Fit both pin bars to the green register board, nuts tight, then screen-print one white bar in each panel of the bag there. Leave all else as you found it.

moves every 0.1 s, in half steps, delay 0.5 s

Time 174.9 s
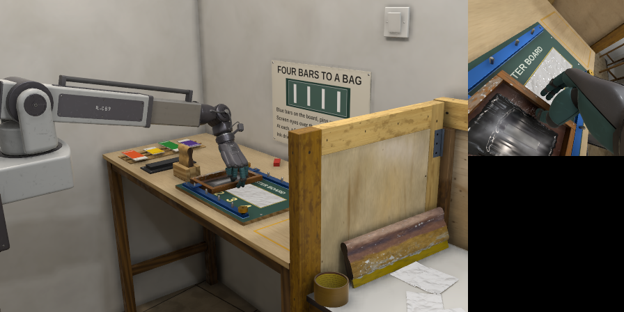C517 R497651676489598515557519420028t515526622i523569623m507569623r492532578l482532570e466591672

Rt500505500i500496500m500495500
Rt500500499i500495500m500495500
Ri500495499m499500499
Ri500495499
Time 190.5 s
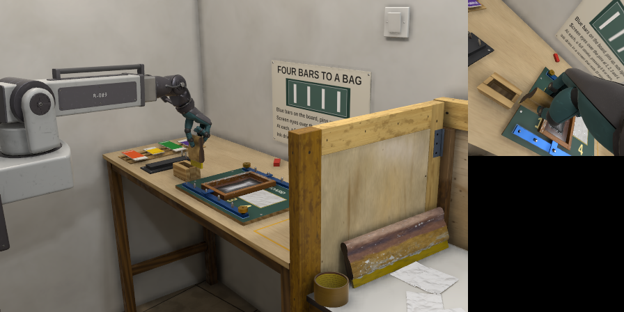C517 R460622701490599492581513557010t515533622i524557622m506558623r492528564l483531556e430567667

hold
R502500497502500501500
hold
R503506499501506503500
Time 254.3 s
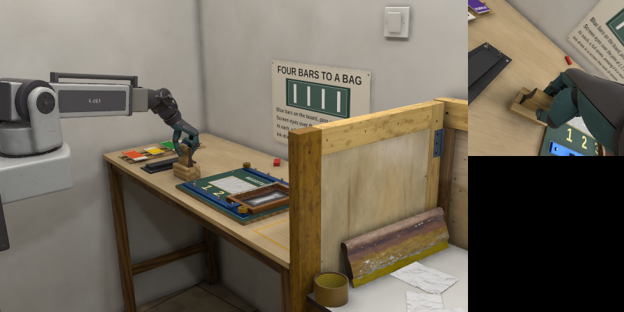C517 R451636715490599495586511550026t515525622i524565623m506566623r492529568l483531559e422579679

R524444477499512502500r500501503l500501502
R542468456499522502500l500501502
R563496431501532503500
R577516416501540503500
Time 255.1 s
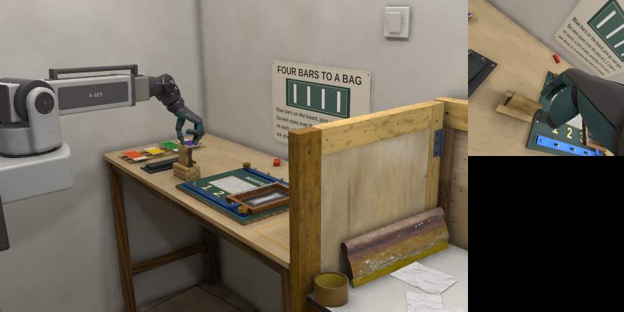C517 R457624709489599496591512539029t515525622i524569623m506569623r491532578l482532570e425569676

R584522409499546502500
R581522410499544502500
R583520411499544502500
R583520411499544502500
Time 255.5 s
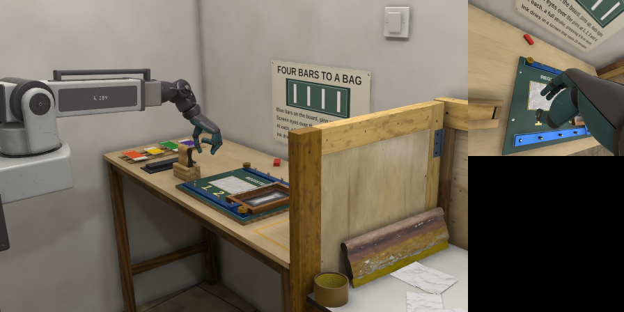C517 R476629688486599501599514505029t515526622i524569623m506569623r491532578l482532570e439572664

R584522409499544502500
R581522410499544502500
R581522410499544502500
R583522411499544502500
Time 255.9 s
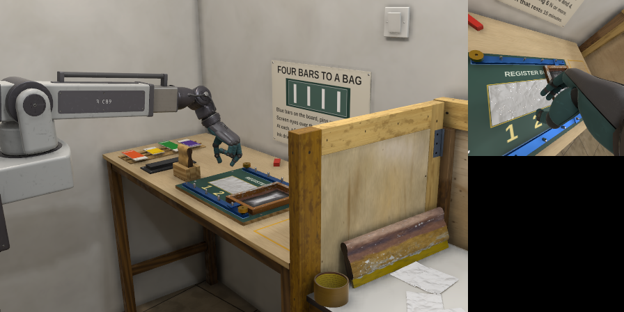C517 R491632671485599506596516477029t515526622i524569623m506569623r491532578l482532570e451575656

R583522411499544502500
R577526416499542502500
R564532429497536501500
R546540451498526499500
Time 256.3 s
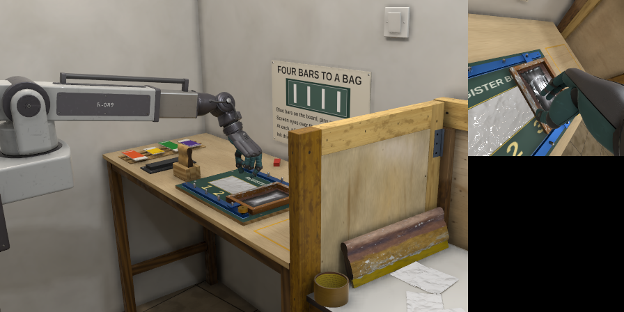C517 R508637652486598511583518448029t515526622i524569623m506569623r491532578l482532570e467578647

R522552476
R507550493
R502526501
hold
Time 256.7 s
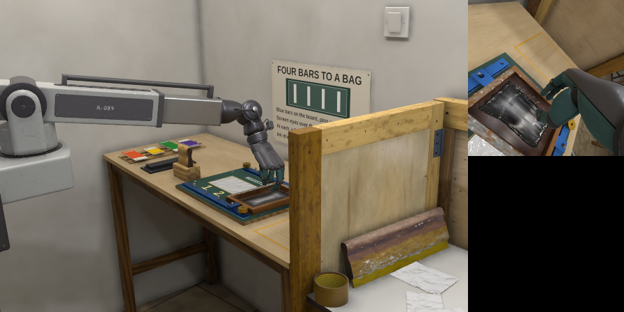C517 R527643633488598515561519423029t515526622i524569623m506569623r491532578l482532570e490584635

hold
hold
hold
hold
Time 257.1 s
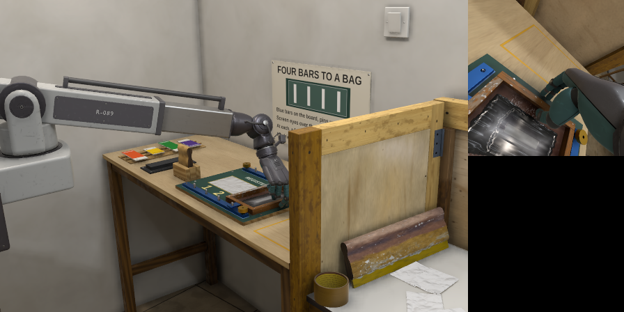C517 R529651629489598516557519420029t515526622i524569623m506569623r491532578l482532570e494591633

R501502503
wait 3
R498502499t500503500i500498500m500496500
R497504498t500505500i500496500m500494500
R498504499i500496500
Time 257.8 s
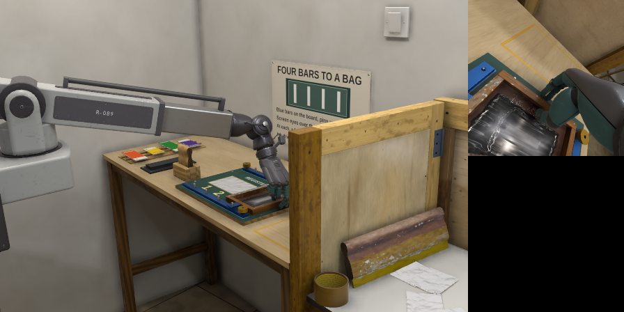C517 R529652630490598516557519420029t515526622i524569623m506569623r491532578l482532570e493592633

Rt500504500i500495500m500494500
Rt500504500i500495500m500494500
Rt500504500i500495499m500494500
Rt500504500i500495499m500499499
Rt500499500
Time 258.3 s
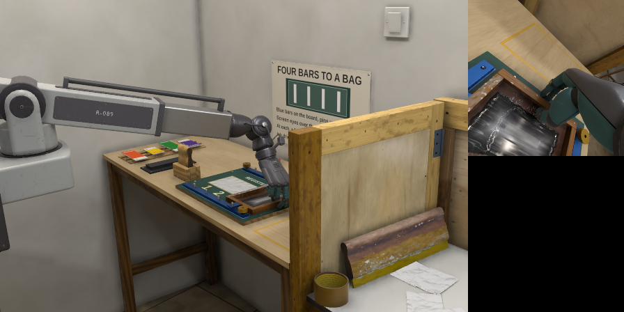C517 R529652630490598516557519420022t515529622i524567623m506565623r491532578l482532570e493592633

Rt500501500i500503501m500497499
Rt501510497i499499500m500492498r500499498l501500499
Rt502518493i499494498m499489496r500499496l501499496
Rt503523490i498490497m499486494l502499496
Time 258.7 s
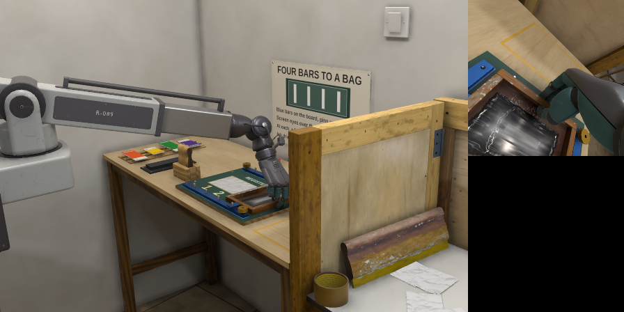C517 R529652630490598515557519420013t515532622i524561622m506560624r491532578l482532570e493592633

Rr500499496l502499496
Rm499485494r500499496l502500496
Rr500499496l501500496
Rm499486493r500499496l501499496
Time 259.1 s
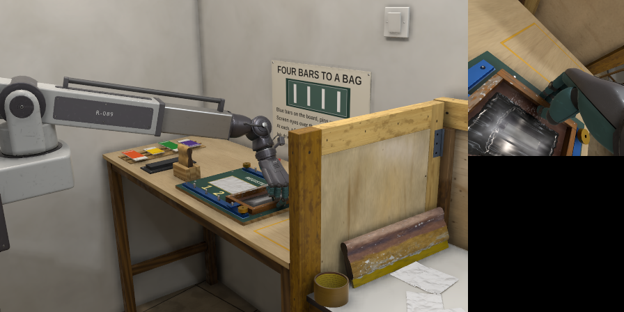C517 R529652630490598515557519420012t515533622i523561623m507559623r491531578l482532570e493592633

Rr500499496l501499496
hold
Rm498486493r500499496l500500498
R503494499502500504500
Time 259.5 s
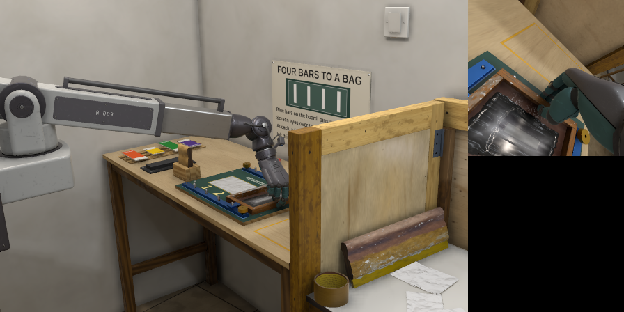C517 R529652630490598515557518420010t515534622i523559622m507559624r492530573l483531564e493592633

R503486499506500506500r500500496l500501499
R503474499507502504500
R502464501505502503500r500500496l500501499
R500470500503500502500
R501486498
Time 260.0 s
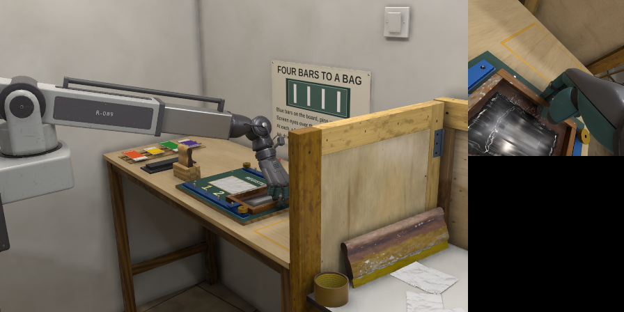C517 R529652630490598515557518420010t515534622i523559622m508559623r492529569l484530559e493592633

hold
Rt500522490r500500498
hold
R507490493
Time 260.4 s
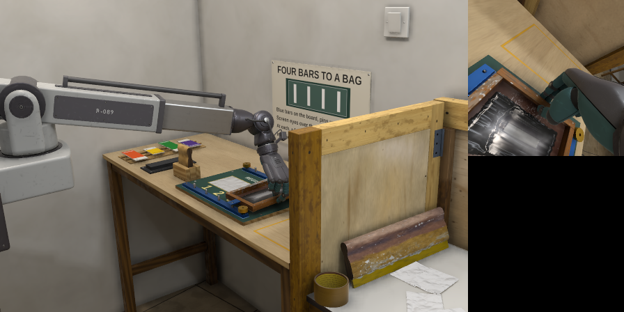C517 R529646630487597519556523420010t516534622i523559622m507558623r492529566l483531557e494586631

R517476480
R533476459500498500500
R548488440501496498500t499522490i500493498
R559496426501494498500
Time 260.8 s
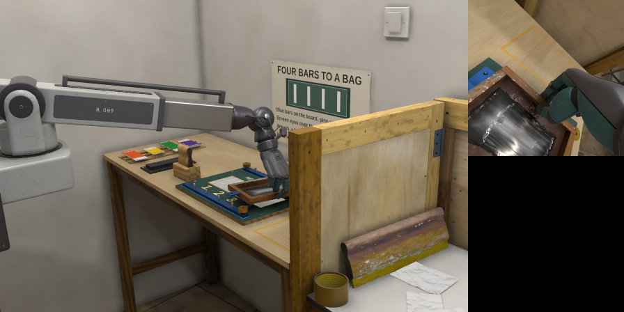C517 R529646630486597519556524421010t517534622i523560622m507558623r492528565l483531557e495586631

R562500421499494497500
R561500423499496497500
R561500423499496497500
R561498423499496497500
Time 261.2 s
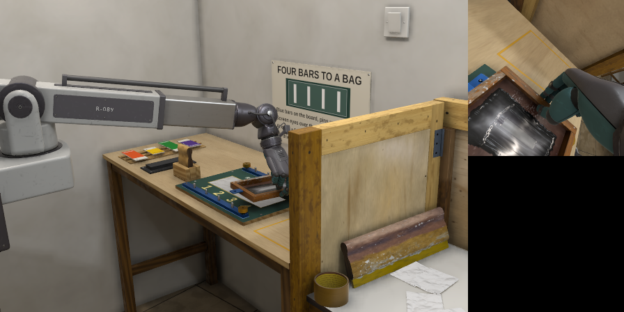C517 R533642625486597519557523421010t516534622i523560622m507558623r492528564l483531556e498583627

R560500424499496497500
R561500423500494496500
R560500424
R552506433499496497500
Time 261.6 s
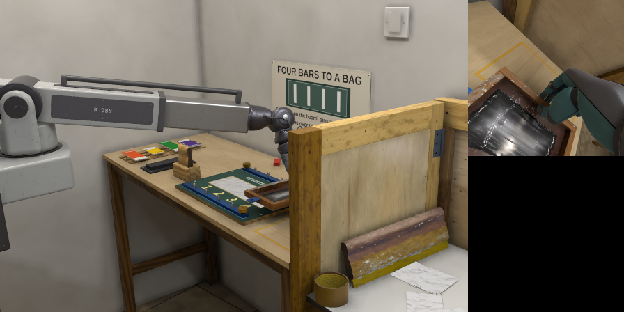C517 R545642609487597519560523423010t516534622i523559622m507558623r492528564l483531556e509583613

R539516449
R525532468499498497500
R510544488
R501538498
